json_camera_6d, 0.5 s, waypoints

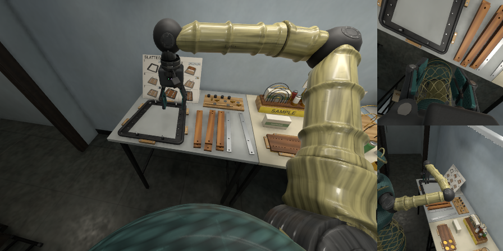R -59 -91 559, -1 71 70, 100 2 -1, 65. Base. Head -18 45. Camera 593, 0 -71 -71
{"arm": {"position": [-0.059, -0.091, 0.559], "rotation": [0.027, -0.703, 0.710, 1.000, 0.024, -0.014], "gripper": 0.065}, "base": [0.000, 0.000, 0.000], "head": [-0.316, 0.785]}

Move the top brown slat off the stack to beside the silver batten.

{"arm": {"position": [0.093, -0.080, 0.690], "rotation": [0.184, -0.694, 0.696, 0.983, 0.129, -0.132], "gripper": 0.052}, "base": [0.000, 0.000, 0.000], "head": [-0.314, 0.785]}
